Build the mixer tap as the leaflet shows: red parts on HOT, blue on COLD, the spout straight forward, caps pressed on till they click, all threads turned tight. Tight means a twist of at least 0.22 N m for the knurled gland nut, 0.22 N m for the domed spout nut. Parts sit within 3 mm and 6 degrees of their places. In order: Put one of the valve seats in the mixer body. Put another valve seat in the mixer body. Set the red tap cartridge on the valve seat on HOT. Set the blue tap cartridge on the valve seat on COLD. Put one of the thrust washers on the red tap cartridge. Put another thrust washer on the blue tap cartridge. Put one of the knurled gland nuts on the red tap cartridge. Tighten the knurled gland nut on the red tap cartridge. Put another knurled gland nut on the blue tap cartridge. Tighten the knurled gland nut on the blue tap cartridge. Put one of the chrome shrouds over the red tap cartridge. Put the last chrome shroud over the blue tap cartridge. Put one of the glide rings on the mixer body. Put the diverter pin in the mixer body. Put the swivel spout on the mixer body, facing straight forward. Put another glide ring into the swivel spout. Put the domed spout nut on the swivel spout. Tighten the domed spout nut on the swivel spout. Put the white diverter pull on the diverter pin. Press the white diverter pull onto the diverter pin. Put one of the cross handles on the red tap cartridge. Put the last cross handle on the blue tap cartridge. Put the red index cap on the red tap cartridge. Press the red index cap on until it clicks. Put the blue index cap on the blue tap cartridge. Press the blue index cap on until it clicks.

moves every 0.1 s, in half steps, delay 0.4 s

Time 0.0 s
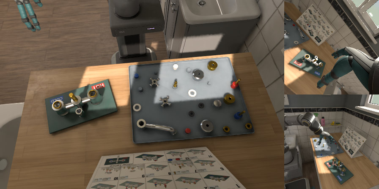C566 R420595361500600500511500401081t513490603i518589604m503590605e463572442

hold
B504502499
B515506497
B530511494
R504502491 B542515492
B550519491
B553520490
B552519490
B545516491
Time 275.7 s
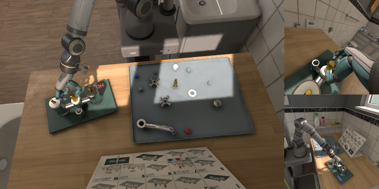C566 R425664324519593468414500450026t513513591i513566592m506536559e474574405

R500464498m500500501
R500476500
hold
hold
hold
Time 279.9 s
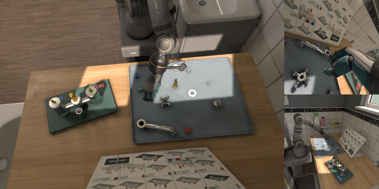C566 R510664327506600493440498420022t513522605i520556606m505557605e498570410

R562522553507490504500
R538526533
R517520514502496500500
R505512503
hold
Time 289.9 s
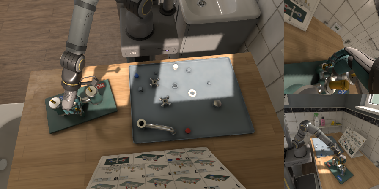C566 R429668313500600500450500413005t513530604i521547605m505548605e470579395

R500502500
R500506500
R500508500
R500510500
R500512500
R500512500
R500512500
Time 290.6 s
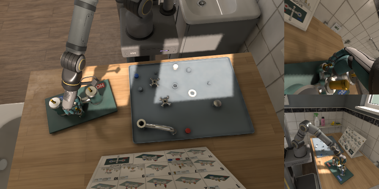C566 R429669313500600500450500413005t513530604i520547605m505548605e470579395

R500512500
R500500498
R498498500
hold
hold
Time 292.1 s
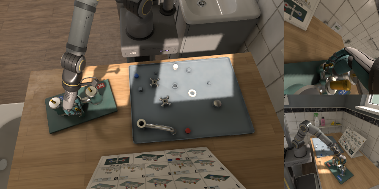C566 R429670313500600500450500413008t512528605i520548605m505550605e470579395

Ri500506500
Rm501503500
R500498500t501499500
R500480500
R502458498500498498500
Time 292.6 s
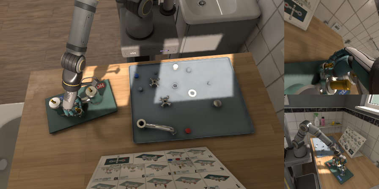C566 R429670313500600500450500413019t512524605i520555605m505555605e470579395

R522434493500496498500
R544426487500492500500t500498500i500502500m500502500
R579446477500490500500
R606480468500488500500t500498500
R621508466500488500500
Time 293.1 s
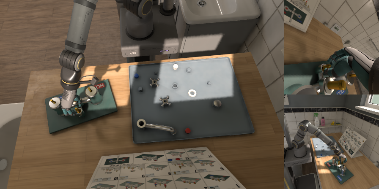C566 R430663313500600500451500413022t513523605i520556605m506557605e471577397

R627518463500488500500
R627520465500490500500
R627522463500490500500
R627522465500488500500
R627522465500488498500
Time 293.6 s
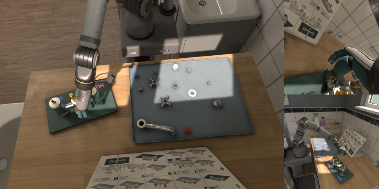C566 R452658306500600500459500409026t513521605i520558605m506559605e480574397

R625522465500488498500
R625522465500488500500
R621520466500488500500
R614520468500490500500
R583524476500492500500
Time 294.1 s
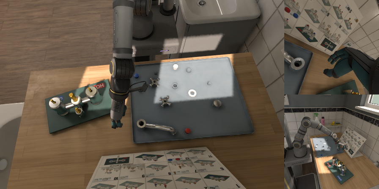C566 R481663298500600500467500406026t513520605i520558605m506559605e489576391

R555530484498494500500
R524522493e505512485
R509512498e498506491
Re495502497
R498500500
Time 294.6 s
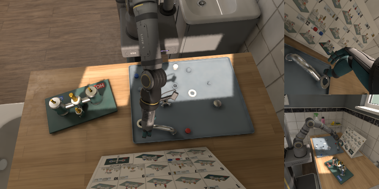C566 R503669291499600501474500403026t513520605i520558605m506559605e498581384

hold
hold
R502502509
R504504519500498500500
R506512528
R506520530
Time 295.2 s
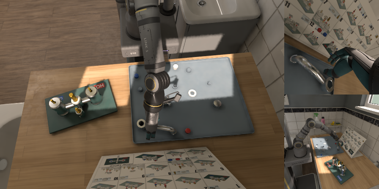C566 R504670291500600500475500403026t513520605i520558605m506559605e497582383

R505532522
R502538511
R500540502
R498536500
R500522500
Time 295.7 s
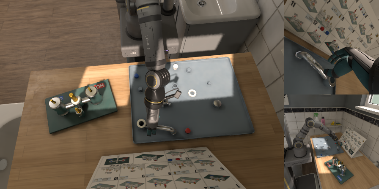C566 R505673296500600500475500403026t513520605i520558605m506559605e499580385

R500510502500498500500
hold
R498500500t500503500i500497500m500498500
Rt500506500i500495500m500495500
Ri500495500
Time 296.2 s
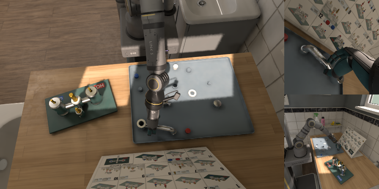C566 R506680297500600500475500403026t513520605i520558605m506559605e502583382

Rt500505500i500494500m500495500
Rt500499500i500494500m500495500
Rt500501500i500499500m500499500
Rt501511497i499495498m499496498
Rt502523492i498492496m499493496
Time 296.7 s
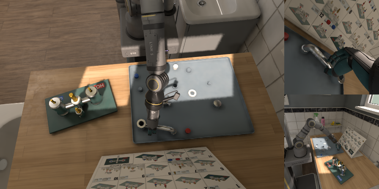C566 R506681297500600500476500403017t513524605i520554606m506555605e502583382

Rt503529488i498488495m499489495
Ri498487495
Rt503526489m500488495
hold
hold
hold
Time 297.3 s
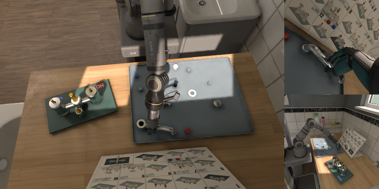C566 R506681297500600500476500403013t513527604i520552605m505553605e502583382

R500484500500502498500
R500466500500504498500
R498438500500512500500
R498416500500522500500
R500392500500532500500
R506380501500540500500
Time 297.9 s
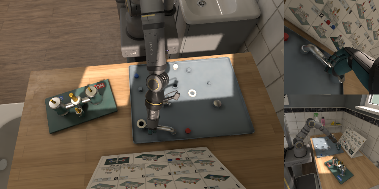C566 R506678297500600500475500403013t513527604i520552605m506553605e501582383

R535392510500542500500
R567420519500544500500
R598468528500544500500
R616508532500544500500
R624532534500544500500
